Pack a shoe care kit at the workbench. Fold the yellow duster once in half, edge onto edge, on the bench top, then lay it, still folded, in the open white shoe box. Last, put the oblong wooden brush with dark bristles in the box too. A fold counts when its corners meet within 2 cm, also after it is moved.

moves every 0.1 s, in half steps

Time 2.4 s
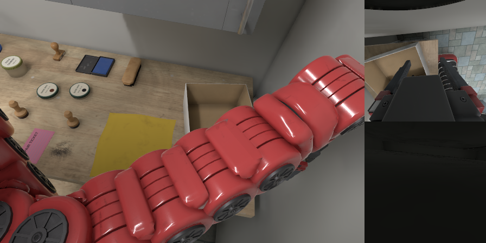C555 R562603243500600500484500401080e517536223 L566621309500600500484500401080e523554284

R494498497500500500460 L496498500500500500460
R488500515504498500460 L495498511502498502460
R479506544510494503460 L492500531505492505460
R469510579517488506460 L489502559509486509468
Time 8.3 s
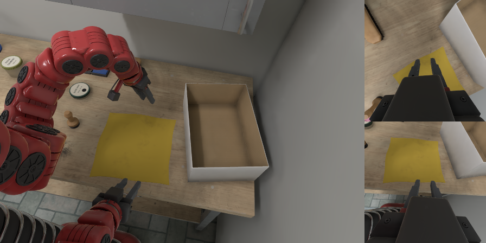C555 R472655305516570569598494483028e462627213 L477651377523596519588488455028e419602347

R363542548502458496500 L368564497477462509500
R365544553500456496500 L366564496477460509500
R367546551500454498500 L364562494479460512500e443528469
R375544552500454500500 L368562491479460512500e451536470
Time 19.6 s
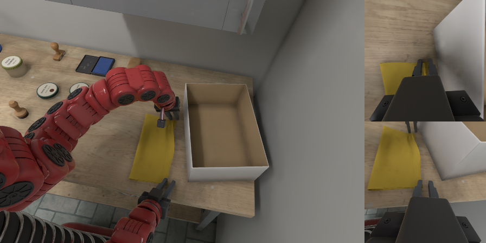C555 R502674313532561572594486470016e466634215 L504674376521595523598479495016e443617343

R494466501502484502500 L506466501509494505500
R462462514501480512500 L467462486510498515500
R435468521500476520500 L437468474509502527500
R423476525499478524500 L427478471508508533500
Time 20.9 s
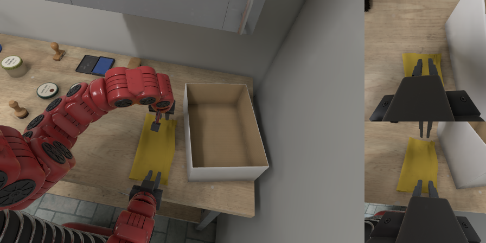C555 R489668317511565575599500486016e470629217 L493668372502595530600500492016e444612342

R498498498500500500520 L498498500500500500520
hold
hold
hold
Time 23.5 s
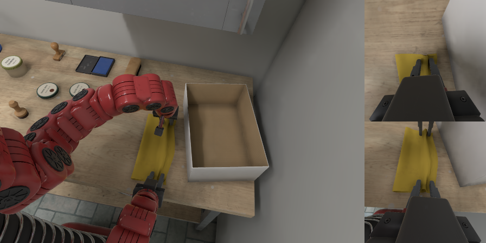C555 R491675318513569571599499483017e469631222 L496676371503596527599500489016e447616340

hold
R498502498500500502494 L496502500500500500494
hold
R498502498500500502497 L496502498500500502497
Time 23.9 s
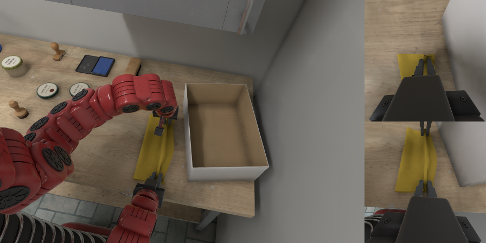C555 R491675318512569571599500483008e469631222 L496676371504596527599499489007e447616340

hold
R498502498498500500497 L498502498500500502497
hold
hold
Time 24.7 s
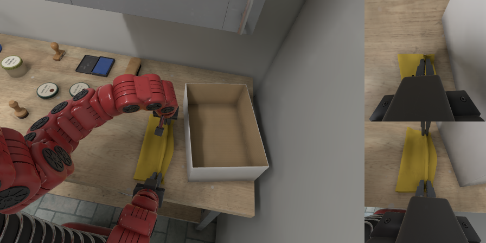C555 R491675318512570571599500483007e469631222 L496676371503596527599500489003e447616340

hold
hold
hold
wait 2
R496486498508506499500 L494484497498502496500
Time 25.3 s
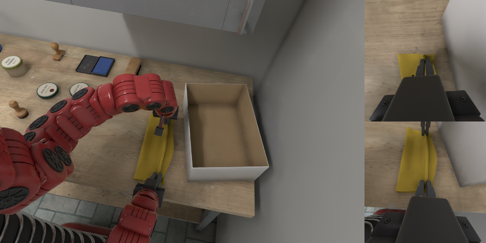C555 R491675318512570571599500483007e469631222 L496676371503596527599500489003e447615341

R493466495516512498500 L492464497497504492500
R489436495526520501500 L492434497496506483500
R487412494531526508500 L490410497494508479500e449460522
R488398499530526520500 L492396499497508475500e443448525
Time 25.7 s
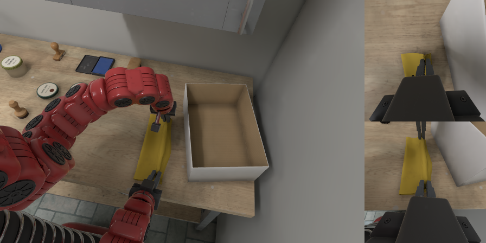C555 R490668318518563576597502475007e467631218 L496669371510596526599494487003e442612342

R500394500525524531500 L496394504499508474500e444444528
R515386506515512540500 L505394509503504472500e453448525
R533384510507500545500 L516388514507502471500e457446521
R546378518498484538500 L526384517511500471500e465438520
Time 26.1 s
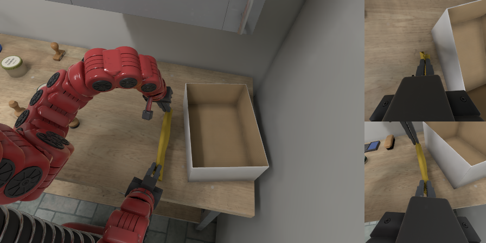C555 R492653319515558580592522467007e469629218 L496653372523594526597480484003e435604346

R556374525491472529500 L536380522515498472500e481436522
R563378534482464514500 L549380528519496474500e501438522
R574386541476460499500 L560386535521492476500
R589406551473464489500 L574404543520488484500
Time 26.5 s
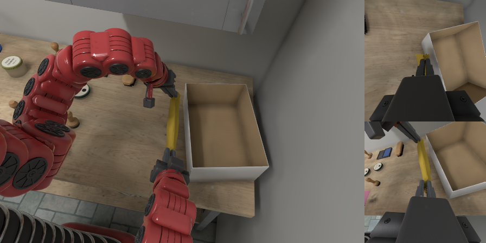C555 R502636323496564577593531479007e484615231 L503637375535588534594469483003e434595349

R600428554474470483500e551402599 L583428548519484490500e589472510
R595466551474478483500e537382629 L577466545514482500500e604496504
R583496544478484485500e519400613 L566494538511482505500e608514490
R563504534482490486500 L544506523507486507500
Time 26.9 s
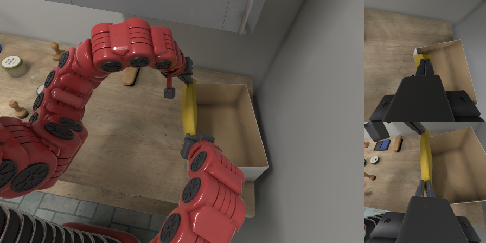C555 R516629331491573568597522490007e493598249 L515629383534584543594468488003e447592351

hold
R512506503 L506502503
hold
R500498498498502498500
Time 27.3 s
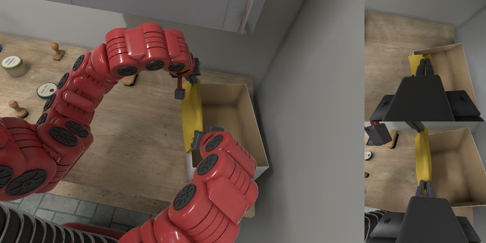C555 R520630333492576564598518491007e493592255 L518630384530584546595470491003e453594350

hold
hold
R498500498
hold
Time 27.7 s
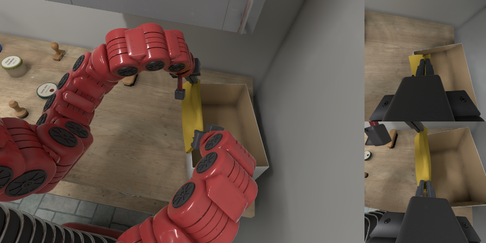C555 R520630333492577564598518490007e492592255 L518630384530584546595470491003e453594350

hold
hold
R496498496
hold
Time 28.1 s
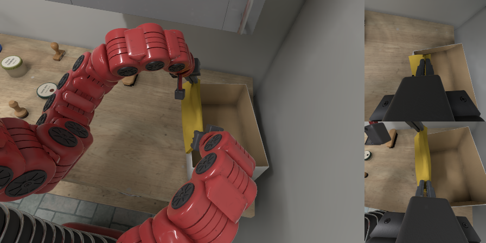C555 R520630333492577564598518490007e492592255 L518630384530584546595470491003e453594350

hold
hold
hold
R522488505501498492500 L520488504506496501500
R543480511502494484500 L541478511512494499500
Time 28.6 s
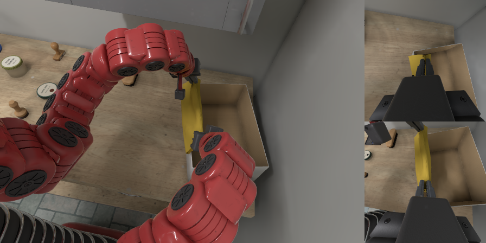C555 R521630333493577564598518490007e492592255 L518630384530584546595470492003e453594350

R562474517503492478500 L561470515516492500500
R564474518501492476500 L564470518518492498500
R547480514 L549476512514494500500
Re506476517 L527482507510496499500e542512485
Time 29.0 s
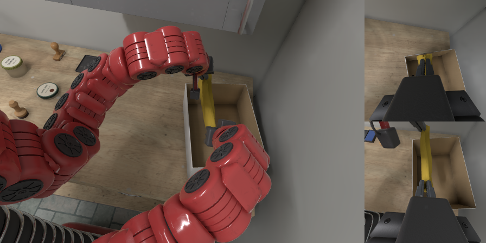C555 R530627336498577564600508494007e495585260 L527627387528580553595471493003e463592347

hold
hold
hold
hold
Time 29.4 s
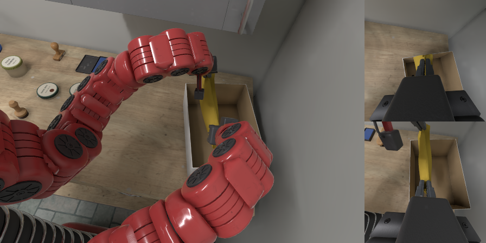C555 R531626336500577564600505494007e495585260 L528626387528579555596471493003e466594346

hold
hold
hold
L496496498
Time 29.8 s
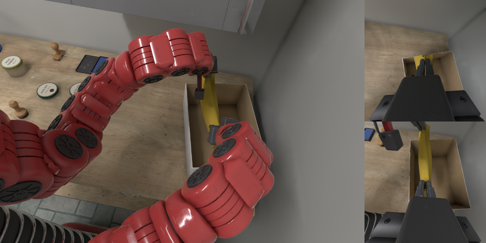C555 R531626336500577564600505494007e495585260 L529626387528579555596471493003e466594346

R496496500
hold
hold
hold
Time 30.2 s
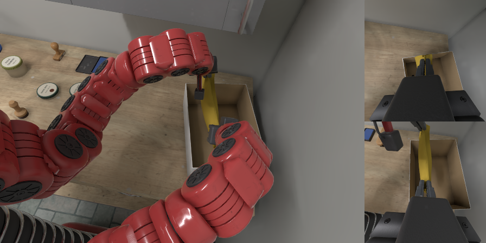C555 R531626336500577564600505494007e495585260 L528626387528579555596471493003e466594346

R498496498
R498500498 L498502498
R498512498e498512502 L498512498e502516498
R498530498e498528502 L498530498e502534500
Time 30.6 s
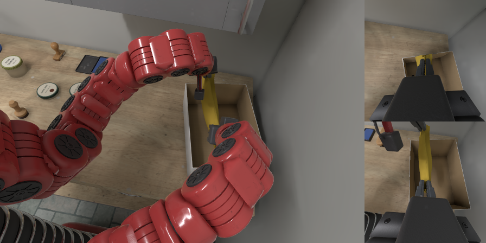C555 R531626336500577564600505494007e495585260 L529626387528579555596471493003e466594346

R496550498e498548502 L496550498e502552500
R496564498e500562502 L498566498e500566498
R496570498e500566500 L498570498e500570498
R496566498e500564502 L498566498e500566498
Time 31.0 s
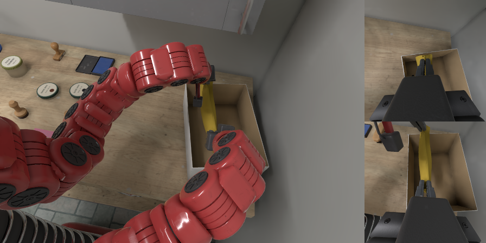C555 R531635336500577564600505494007e494593260 L529635387528579555596471493003e465602346

R498562498e500562502 L496562498e500564498
R498560498e500562502 L496560498e502564500
R498562498e500564502 L496560498e502566500
R498564498e500566502 L498562500e502568500
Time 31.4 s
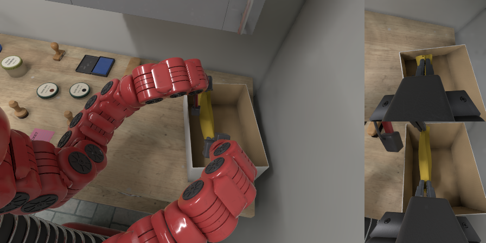C555 R531645336500577564600505494007e494602260 L528645387528579555596471493003e465612346

R496560498e500562502 L498558500e504566500
R496548500e500554504 L498548500e506558501
R496530500 L498530498
hold
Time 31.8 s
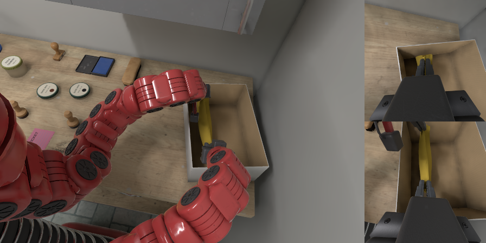C555 R531653336500577564600505494007e494611261 L529653387528579555596471493003e466621346

hold
R498498498
hold
hold
R496508498490502499500 L500508498498500500500
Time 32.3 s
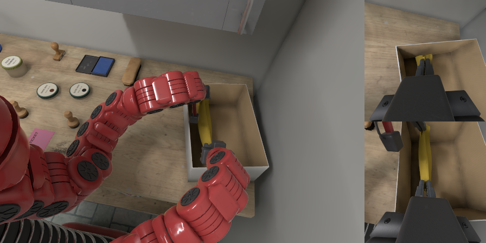C555 R531654336500577564600505494007e494612261 L529654387528579555596471493003e466621346

R496518498480504498500 L502518498494500501500e514516498
R504532498471506491500 L512530497492500503500
R520540500466506482500 L522538499488500503500
R536544500468504468500 L534542500490502501500
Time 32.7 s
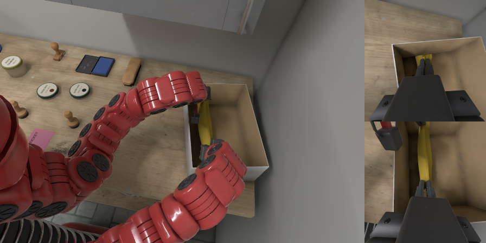C555 R532657336502582557600503492007e492608267 L530657387527581553596472494003e468624345

R548542500473500459500 L544540499492502497500
R556534501482498450500 L548538502495502493500
R556530501488498448500 L546534501497502490500
R546532501492498451500 L540536501499504488500
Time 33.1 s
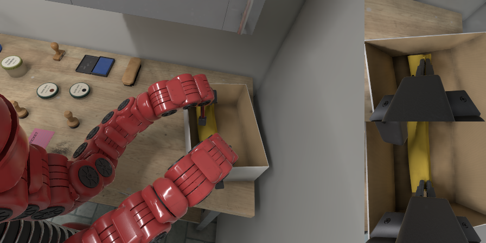C555 R540664337521587544598480493007e488609273 L537664388529583548595470494003e474627344

R536532504491500455500 L530540502499504488500
R520540502490498465500 L514546500499504490500
R508538503491498475500 L504546498499504490500
R500526502494498485500 L496536498
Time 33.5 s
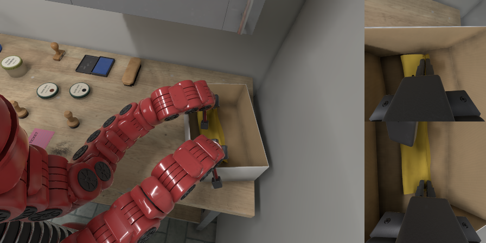C555 R544669338538583541592460495007e483617275 L541670388534581547593465493003e473632343

hold
hold
R498500498500500498500
hold
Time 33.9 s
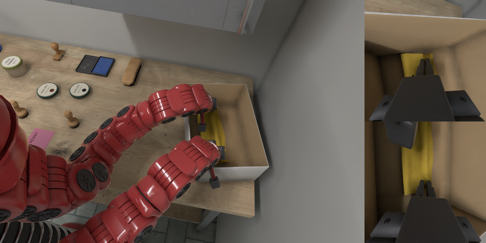C555 R544672338540583540590458497007e481619275 L541673388536581547593464492003e471634342

L498500500
hold
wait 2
R500498500
hold
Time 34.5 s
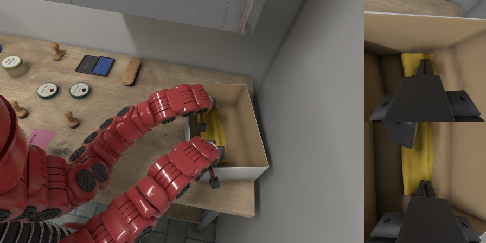C555 R544672338540582540590457497007e481619275 L541673388536581547593464492003e471634342

hold
hold
hold
R498498498500500500524 L498498498500502500527
hold
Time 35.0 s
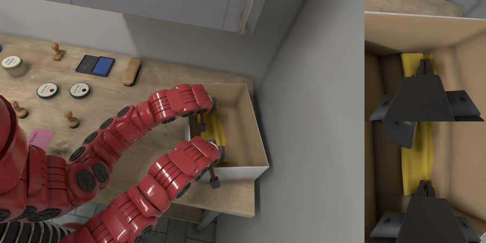C555 R545672338540582540590457497012e481619275 L541673388536581547593464492003e471634342

hold
L496500500
hold
hold
R498494500 L494502499
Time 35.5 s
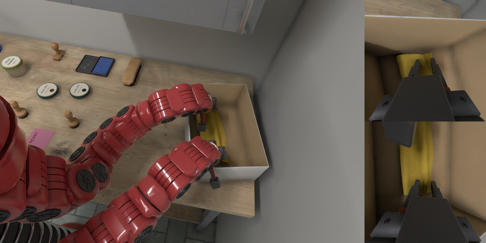C555 R545672338540582540590457497031e482618275 L541672388537580547593463491029e471634343

R493474493503498506500 L491484495496498500500
R485450488507498513500 L487458488494498497500
R477420477512500521500 L482426482493502493500
R467400470515506528500 L480394478495506489500
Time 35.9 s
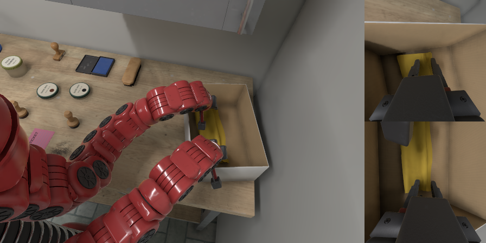C555 R544668337537583541592460496031e483618273 L540670387536581546593463492030e470632344

R462390463516514532500 L477384475493510487500
R460384465516522536500 L477380477496512485500
R462390467514528538500e520428480 L478390483495512487500e455426537
R465400470509532539500 L479398488497512488500
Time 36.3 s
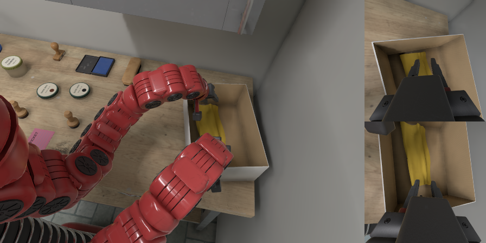C555 R538651332527585546596478485031e487612267 L537652384545579541589456488030e465624349

R469410472507536539500 L479418489497510488500
R473420475504538539500 L481432490497508488500
R476428479504540537500 L485448490497508490500e470472517
R480438482502540534500 L487462492497508492500
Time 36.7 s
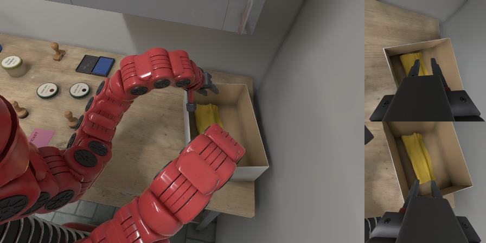C555 R534639328519587545594497467031e489600267 L534641382551577538586451485030e459616353

R482450482500542534500e490420519 L487474492497506494500
R486454486500542532500 L489482495496506496500e479490508
R487460488498542530500 L489486495
R489464487498544530500 L490488497496504498500
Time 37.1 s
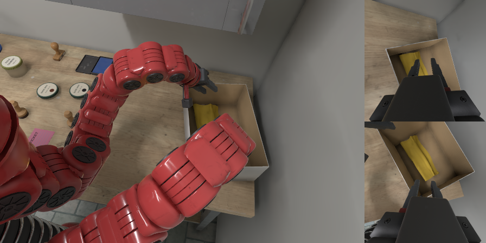C555 R532632326513590542584513447031e487589269 L533638382554576535584448483030e456614355

R489466487497544528500 L491490495498504498500
R491466487497544526500 L491490495498504496500
R493470489497538522500 L493492495498504498500
R493474491498532518500e502458504 L492492497e486492502
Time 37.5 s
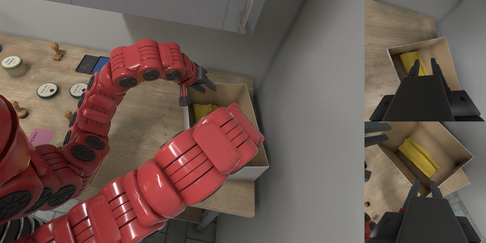C555 R531628325509592539568523430031e486580271 L532637381556576534583447482030e454614355

R495482493499520512500e502464502 Le490492501
Re502474502
hold
hold
